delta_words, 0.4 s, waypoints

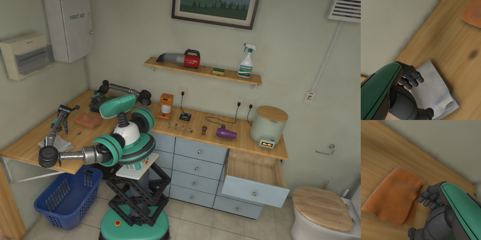R -576 997 1731, 9 99 -5, -91 10 40, 55, tips 15 12 125, 21 82 126, 4 81 125, -13 82 122, -28 84 110. L -702 1002 1363, 8 99 -5, 84 -10 -53, 55, tips 15 -12 125, 21 -82 125, 4 -81 125, -13 -82 121, -28 -85 109. Base. Camera 2011, 5 52 85, 99 -10 0

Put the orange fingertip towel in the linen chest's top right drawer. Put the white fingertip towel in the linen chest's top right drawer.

R right 1 tipaway 0 open 1t500500500i500499500m500500500r500500500l500499500 L right 1 open 1t500500500i500500500m500500500r500501500l500500500 B525501532
